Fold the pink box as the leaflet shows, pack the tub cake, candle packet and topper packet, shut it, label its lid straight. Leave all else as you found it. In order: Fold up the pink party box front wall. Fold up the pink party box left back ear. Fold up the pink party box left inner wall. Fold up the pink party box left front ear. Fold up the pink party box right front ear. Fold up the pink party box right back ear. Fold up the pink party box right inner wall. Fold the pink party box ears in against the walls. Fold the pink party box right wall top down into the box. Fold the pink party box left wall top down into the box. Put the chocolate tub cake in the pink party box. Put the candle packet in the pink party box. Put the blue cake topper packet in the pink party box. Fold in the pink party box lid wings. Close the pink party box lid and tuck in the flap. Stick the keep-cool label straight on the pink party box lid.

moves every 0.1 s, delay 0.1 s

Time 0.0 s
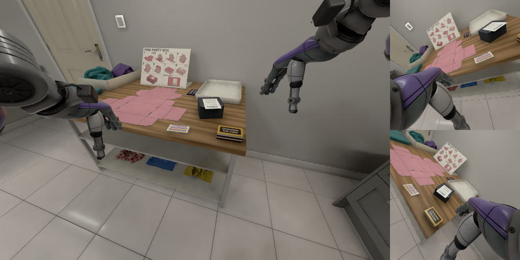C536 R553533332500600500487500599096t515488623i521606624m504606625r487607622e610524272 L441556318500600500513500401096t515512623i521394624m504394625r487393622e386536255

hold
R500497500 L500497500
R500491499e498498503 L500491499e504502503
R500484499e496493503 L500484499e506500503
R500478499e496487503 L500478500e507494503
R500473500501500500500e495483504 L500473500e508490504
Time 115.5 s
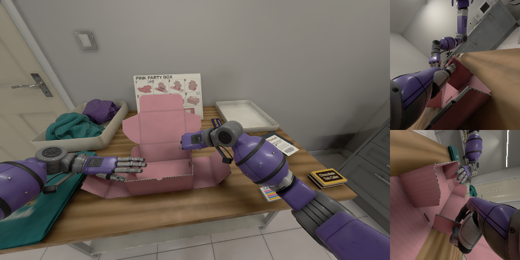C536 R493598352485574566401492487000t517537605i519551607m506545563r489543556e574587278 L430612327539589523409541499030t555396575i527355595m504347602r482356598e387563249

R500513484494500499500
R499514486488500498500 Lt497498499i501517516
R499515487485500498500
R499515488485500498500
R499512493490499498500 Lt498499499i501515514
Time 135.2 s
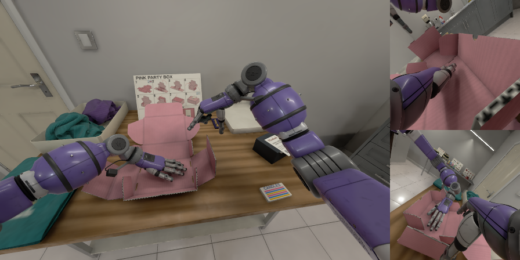C536 R509568345482598499402482495072t516488623i515605624m506544576r489540571e571562296 L462620331505600503401505488032t556396574i527356596m504343598r482355596e400562267

R499502502501500500500t500511502i500495502m500500499 Lm499521520r500502503
R497504503503500499500t500516501i500489501 Lm499522520r500503504
R495506504505500499500t500515498i500489501 Lm499522521
R494507504505499499500t499511493i500488496 Lm499523521
R494507505505499499500t500510486i500488488 Lm499524521
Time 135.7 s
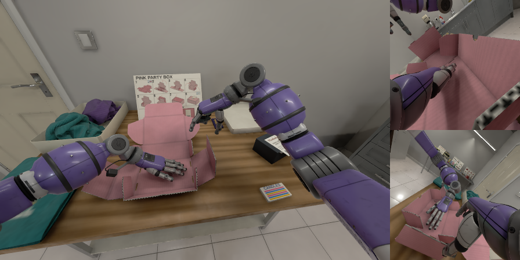C536 R507570346483599504402484494049t516505623i515593625m506544574r490540566e571563296 L462620331505600503401506487031t556396574i527357597m504344599r482355598e400562267

R494506504505499500500t500510485i500487483 Lr500502502
R494506504505500500500t501510489i501490487 Li501507507m499524521
R495506504505500499500t501512495i501490494 Lm499524521
R495507504505500499500t501508499i502490499 Lm499525521
R494507505505500499500t501503500i501495500 Li501506506r500501501
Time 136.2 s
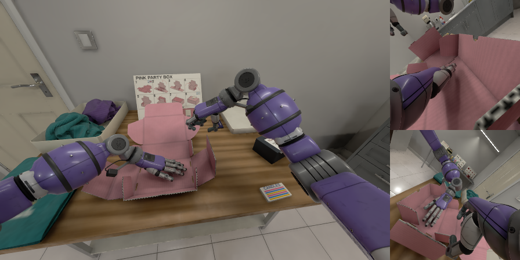C536 R505572348485598513401486492024t516520607i516575608m506544574r490540566e571565296 L462620331506600503401506487030t556396574i527358598m504345600r482356598e400562267

R494506505505499499500i501496500
R494506504505499500500t500499500e502501499 Lm499526522
R495507504505500500500t500502500i500498500 Li501505506
R495507504505500499500t500503500 Lr501500500
R494507504505499499500t500503499i500496499m500500499r500500499 Li501505505m499527522
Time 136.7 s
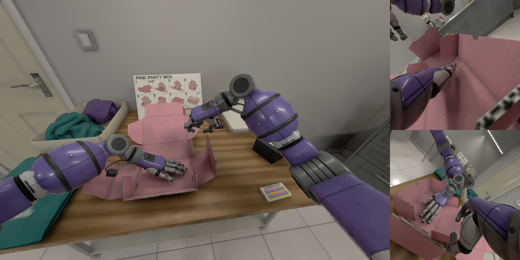C536 R502575350486596522401488490017t517524607i518567608m506544574r490540566e571566295 L462620331506600503401506487030t556396574i527358598m504345600r482356598e400562267

R494506505505499499500t500501500i500499500m501500500r500501500 Li500506506
R495506505505500499500t500502499i500498499
R495506504505500500500t500501500i500501500m500500501 Li500505505m499528523
R495507504505499500500 Li501504504
R495507504505499499500
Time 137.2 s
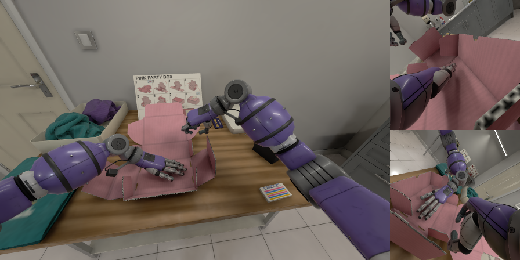C536 R499578352487594531401490488012t517527606i518565607m507544574r490541566e570568294 L462620331506600503401506487030t556396574i527358598m504345600r483356598e400562267

R494511505504500499500 Lm499529523
R494517508
R494523510 Lr500499500
R494525511 Li500503503m499530523
R494525510
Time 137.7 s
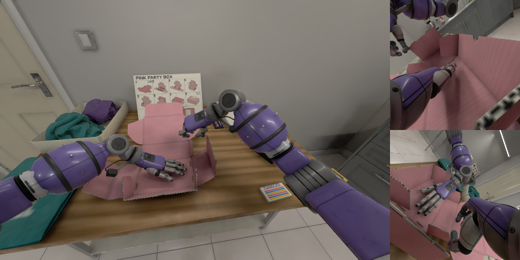C536 R496585355488592536401492487012t517527606i518566607m506544574r490541566e568571293 L462620331506600503401506487030t556396574i527357598m504345600r483355598e400562267

R496522509
R497521509 Lr500500499
R497519509 Lr500499499
R498515507 Li501502503m500529523r499500500
R499507504 Lr500501501
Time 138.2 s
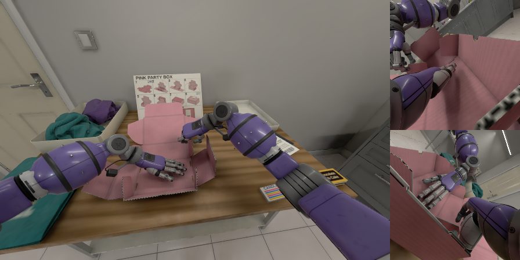C536 R494598360488592536401492487012t517527606i518566607m506544574r490541566e564574292 L462620331506600503401506488030t556396574i527357598m504346600r482354596e400562267

Li501502502r500501500
Li500504504r500501500
Li500503503r500500499
Li501502502m500528523r500499500
Rt500503500i500498500
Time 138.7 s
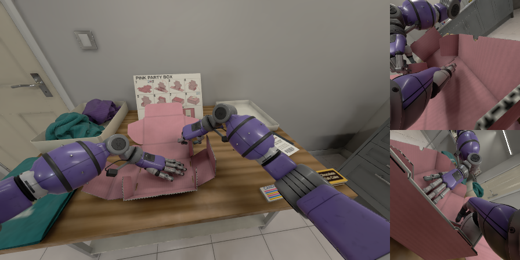C536 R494599361488592536401492487012t517527606i518566607m506544574r490541566e564574292 L462620331506600503401506487030t556396574i527357598m504346600r482355597e400562267

Rt500505500i500496500 Lr500501501
Ri500496500 Li500502502r500501501
Ri500496500 Lr500501501
Rt500502500i500495500 Lr500501500
Lr500501500
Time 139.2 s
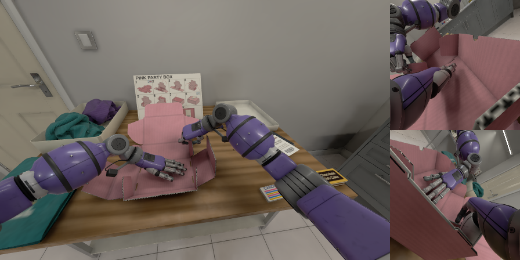C536 R494598361488592536401492487006t517532606i518562607m506544574r490541566e564574292 L462620331506600503401506487031t556396574i527357597m505345600r482355597e400562267

Rt500502500i500495500
Rt500503500i500495500 Lr500501502
Ri500495500 Lm499529524r500500501
Rt501503500i501495500
Rt500500499i500499499
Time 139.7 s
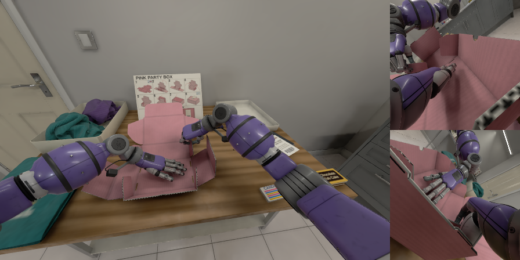C536 R494598361488592536401492487000t517535607i519555608m506544574r490541566e564574292 L462620331506600503401506487031t556396574i527357597m504345600r482355597e400562267

Rt501505496i501495496m500500498r500500498
Rt502511493i502491493m500500497r500500497
Rt502512493i502490493m500500497r500500497 Lm500530524
Rt501511495i502491495m500500497r500500497
Rt501508496i502492496m500500497r500500497
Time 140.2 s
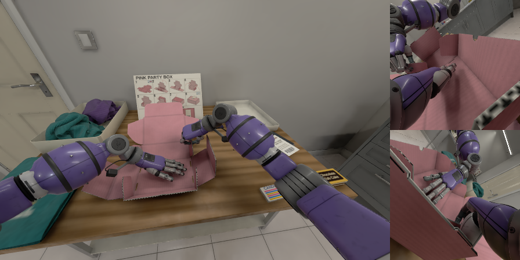C536 R494598360488592536401492487000t518537605i520552606m506544572r490541563e564574292 L462620331506600503401506487031t556396574i527357597m504345599r482355597e400562267

Rt500505498i501494498m500500497r500500497
R500502500501500500500m500500497r500500497
R501502496508500501500t501506497i501494497m500500497r500501497
R501502490515500502500t501507496i501493496m500500497
R501503486518500503500t501509495i501492494m500500497r500501498
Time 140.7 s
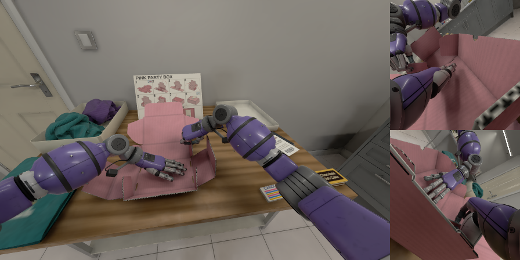C536 R494598360487590541401492486000t517537606i519552607m506544567r490541559e566576291 L462620331506600503401506487031t556396574i527357597m505345600r482355597e400562267

R501504485518500503500t502510494i502490493m500500497 Lm499530524
R502506483516500502500t502511494i501489493m500501498r500501498 Lr501501500
R501508480511500501500t502513493i500488491
R501511480501500500500t503514492i502486490
R501514481491500499500 Lr500502502
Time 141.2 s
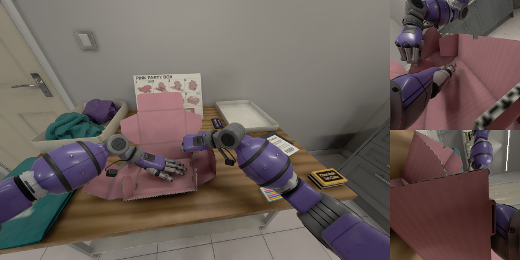C536 R494598352483573566402492484000t517538605i520552607m506545563r490543556e576586279 L462620331506600503401506487031t556396574i527357597m504345600r483356597e400562267

R501517482485500497500 Lr500500501
R500517484483500497500 Lm500531524r500501502
R500512492488500498500
R499508497 Lr500500501
Li501502502m500530524r500499500
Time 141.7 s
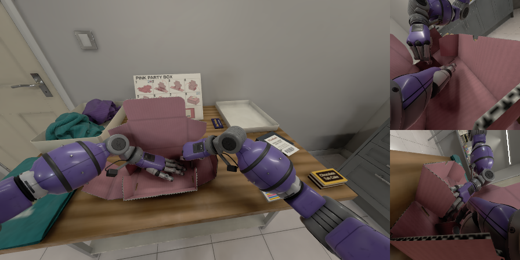C536 R495603343486585550401492486000t516538605i519552607m507545563r490543555e576585278 L462620331506600503401506488030t556396574i527357597m504345600r483356598e400562267

R499507498
L496515497i501501502r499500499
L496509497r499500500
L496502497r499499499
L495497498i500503503r500498497
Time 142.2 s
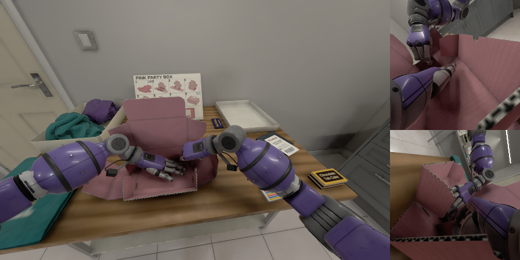C536 R494603342486586550401492486000t516538605i519552607m507545563r490543555e576585278 L462619330505600503401505487030t556396574i527357598m504346601r482356599e400561267

L493491498i499499499r500498497
L485477497i499498497e492480501
L476464496m501522514r500498498e486474496
L470457493m501508504
L466459490499498502500i500501500m500482488
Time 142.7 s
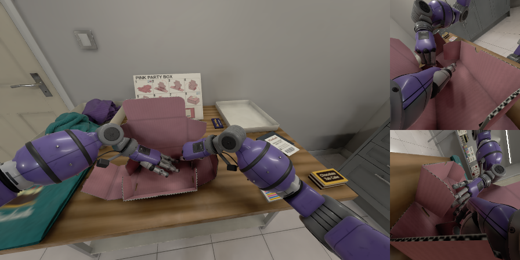C536 R494603342486586550401492486000t516538605i519552607m507545563r490543555e576585278 L457608329498600500401498487015t556396574i526358600m504374623r482356599e396554266

L460468489500496499500i500501500m500476484r500498498
Rt505514493i503485489 L456479491500494497500i501497496m500482486
L451491493500492495500i501495494m500491491
L445499495501490493500m500493493e482496469
L444504495502489492500m500495495e484496469
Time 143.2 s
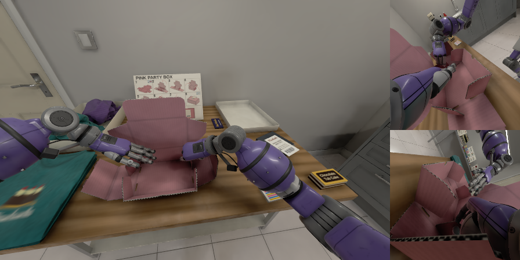C536 R494603342486586550401492486000t516538605i520552607m507545563r490543555e576585278 L434593324502600501402502479025t556396574i527360602m504352607r482354596e384547253

L446506496502489493500
L455516499501491495500i500501500
L467528502500495497500i500497496
L486532501500498499500
L502530499
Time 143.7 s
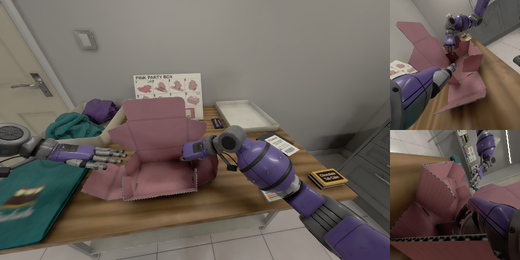C536 R494603342486586550401492486000t516538605i520552607m507545563r490543555e576585278 L409600323513599505408514463028t556396574i526361602m504347602r482354597e380548242

L515519496
L523508493i500501500
L525502495
L521499499500500499500i500497496
L504491500501500497500m502499499e498495498
